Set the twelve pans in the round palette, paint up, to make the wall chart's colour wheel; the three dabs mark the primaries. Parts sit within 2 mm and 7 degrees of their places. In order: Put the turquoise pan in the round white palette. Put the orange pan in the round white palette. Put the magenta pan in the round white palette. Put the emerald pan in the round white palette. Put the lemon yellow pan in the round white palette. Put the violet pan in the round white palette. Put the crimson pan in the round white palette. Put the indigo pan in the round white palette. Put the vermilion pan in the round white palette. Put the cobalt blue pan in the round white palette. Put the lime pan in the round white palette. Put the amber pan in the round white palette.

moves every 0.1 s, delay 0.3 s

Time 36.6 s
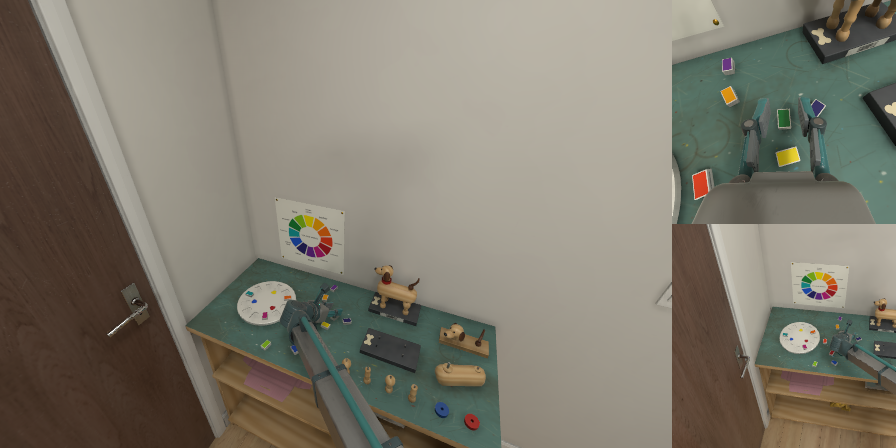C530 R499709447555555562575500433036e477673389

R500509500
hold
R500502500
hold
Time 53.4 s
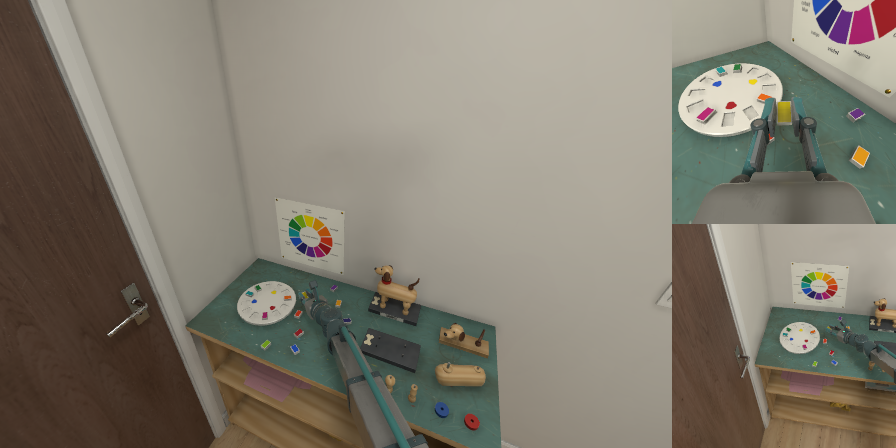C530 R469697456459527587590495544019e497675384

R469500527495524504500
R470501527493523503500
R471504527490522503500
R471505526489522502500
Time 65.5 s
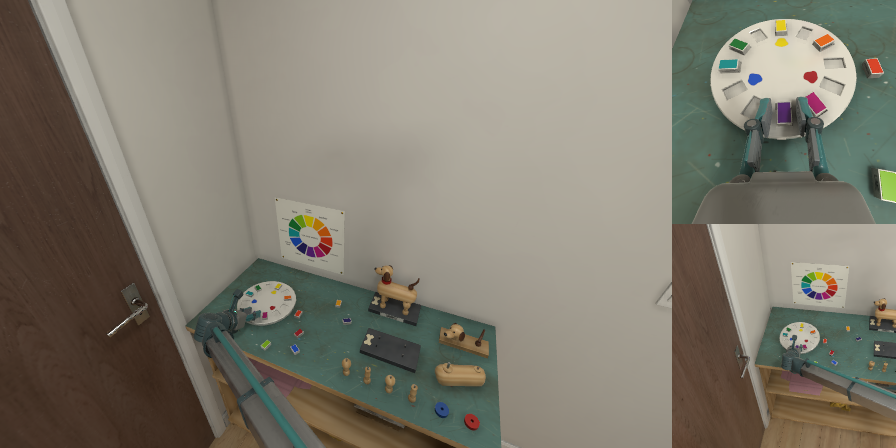C530 R421713447534554577591499460031e417676384

R542475482501509503500
R552480478500511503500
R558487475499512502500
R561493474499513501500
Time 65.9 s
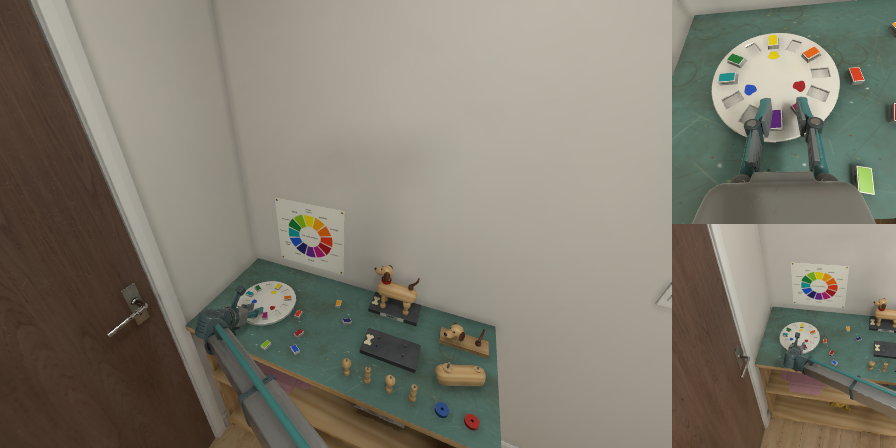C530 R428705444537554576589502455031e423669382

R562499473499513501500
R561504474498514500500
R555509476498513500500
R547513480497511499500
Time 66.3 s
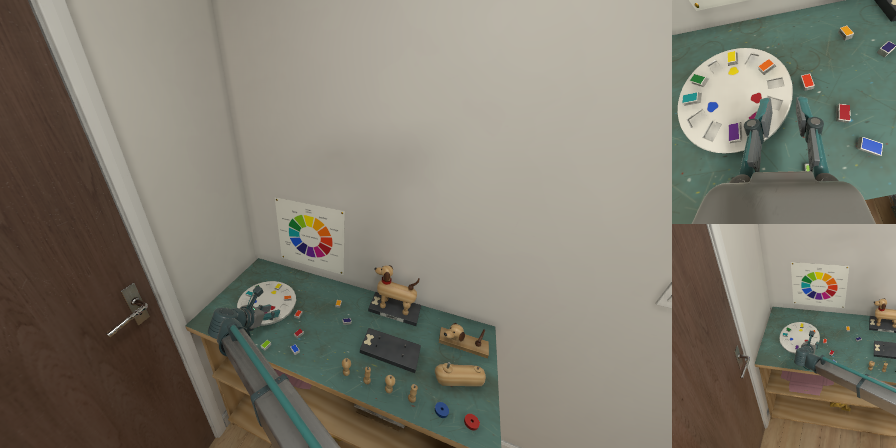C530 R447701436545555570582504443037e436665376

R534516486497508499500
R521517491497505499500
R510513496498503499500
hold
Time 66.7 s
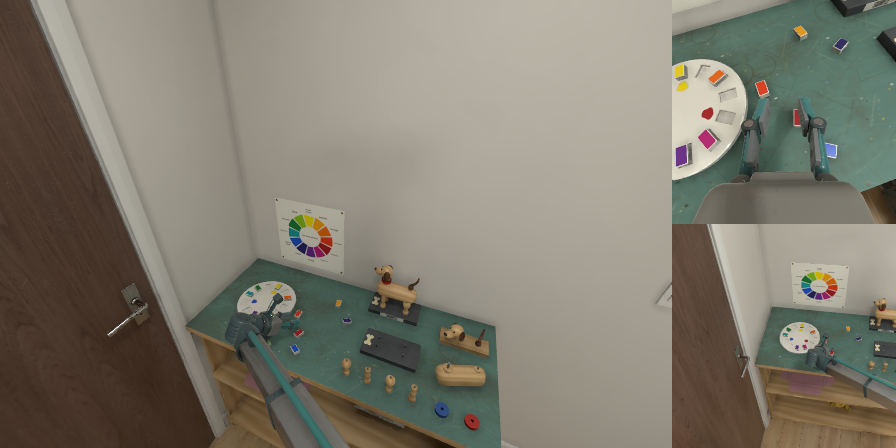C530 R463705429554557562575502433036e447667373

hold
hold
hold
R500508499
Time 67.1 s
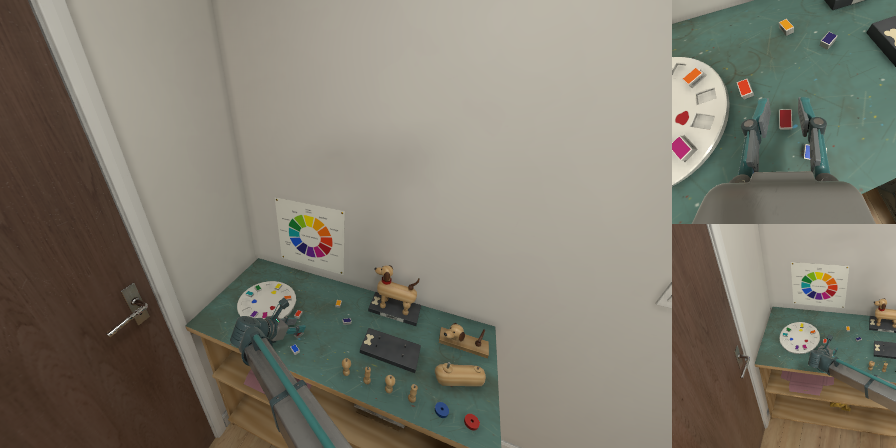C530 R466708428556558560573500431036e448670374

R501515499500501500500
R501520499
R500518500
R500514500
R500509500
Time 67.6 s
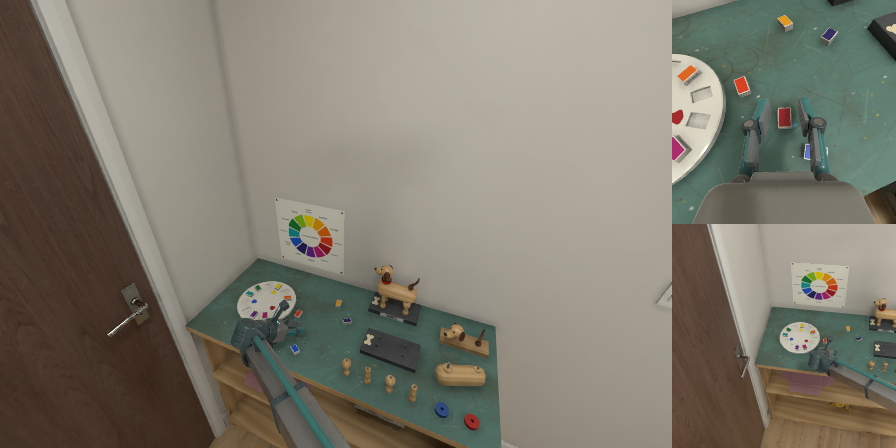C530 R466712427556558559572500431036e448673374

R500505500
hold
R500501500500500500480
hold
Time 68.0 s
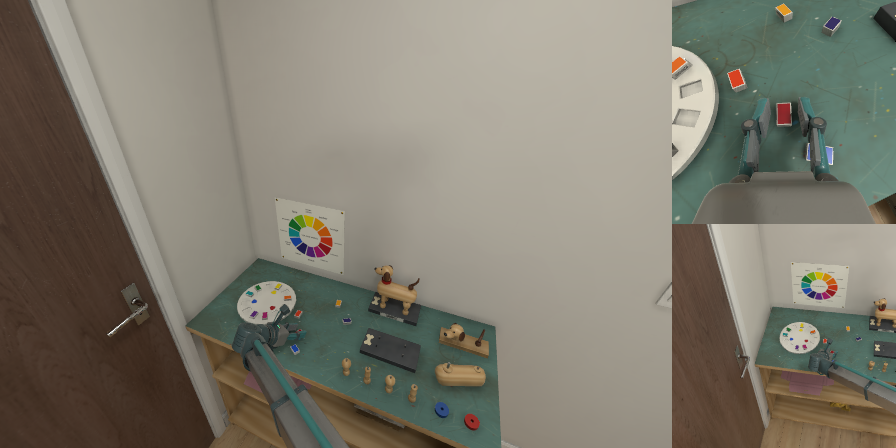C530 R466716427557557559572500431036e448676374

hold
hold
hold
hold
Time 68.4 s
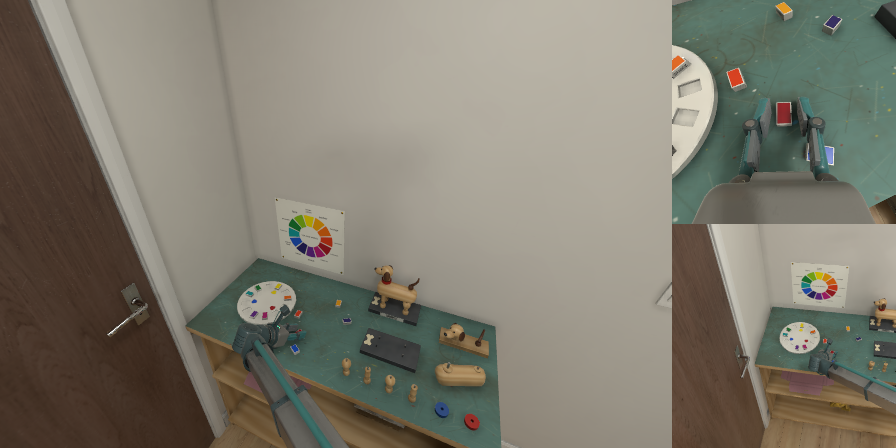C530 R466716427557557559572500431025e448676374

hold
R500500500500500500496
hold
hold
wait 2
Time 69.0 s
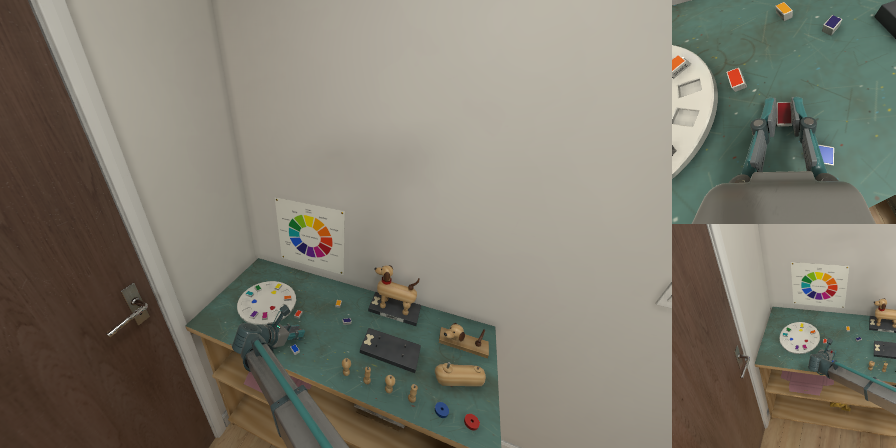C530 R466716427557557559572500431019e448676374

R500490500501499501500
R499480500502498502500
R497473502504492503500
R494474505505486503500
R491479508507480503500
R489483509509477503500
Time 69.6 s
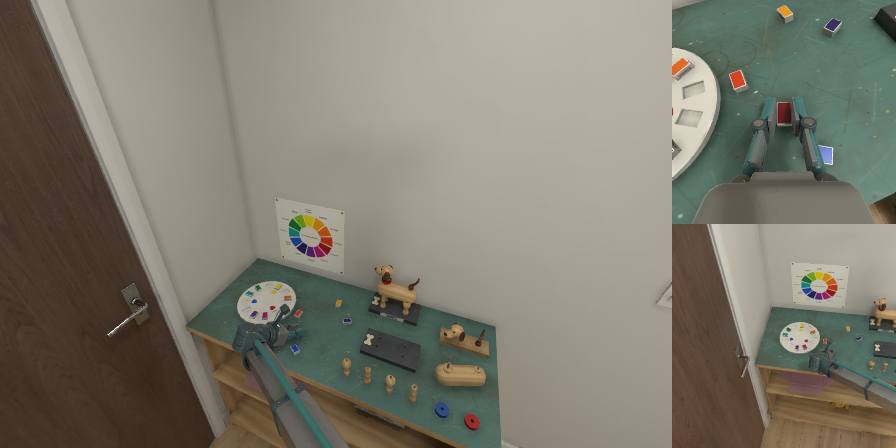C530 R466712427555557561573502432019e449672373

R489487509510476502500
R489490509511476501500
R488492510512477500500
R488494510513477500500
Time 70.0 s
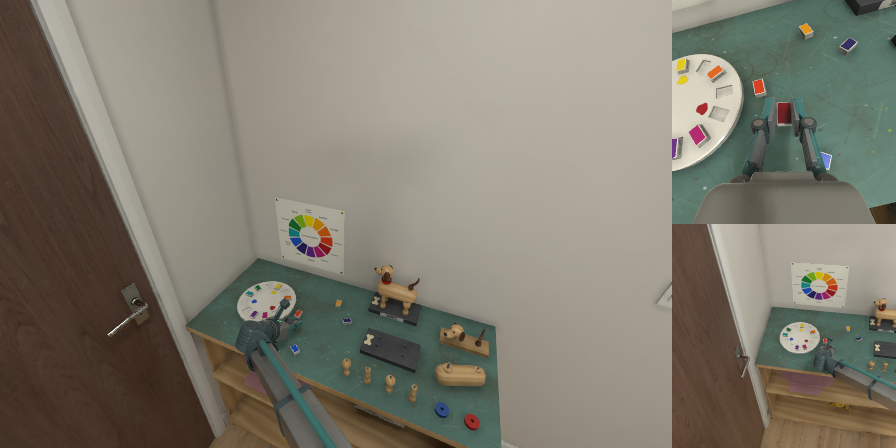C530 R463705430539554575585509449019e456669367

R488496510512477500500
R488497510512477499500
R488497510511476499500
R488498511510476499500
